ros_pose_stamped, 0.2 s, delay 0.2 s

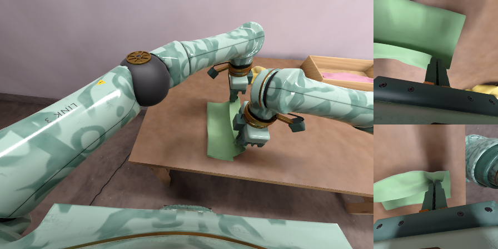R 369 -154 95, 1 -1 -100, -100 5 -1, 2. L 549 -153 93, -2 -13 -99, 100 -4 -1, 2. Base. Camera 169 4 481, 54 3 -84, 6 -100 0
right_pose: {position: {x: 0.3686, y: -0.1540, z: 0.0946}, orientation: {x: 0.690, y: -0.724, z: 0.006, w: 0.001}}
right_gripper: {position: 0.0024}
left_pose: {position: {x: 0.5486, y: -0.1527, z: 0.0927}, orientation: {x: 0.720, y: 0.691, z: -0.052, w: 0.040}}
left_gripper: {position: 0.0015}
base: {forward: 0.0000, left: 0.0000, turn_left: 0.000}

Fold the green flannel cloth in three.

right_pose: {position: {x: 0.3691, y: -0.1406, z: 0.0830}, orientation: {x: 0.689, y: -0.724, z: 0.005, w: 0.001}}
right_gripper: {position: 0.0031}
left_pose: {position: {x: 0.5492, y: -0.1397, z: 0.0812}, orientation: {x: 0.720, y: 0.692, z: -0.044, w: 0.030}}
left_gripper: {position: 0.0026}
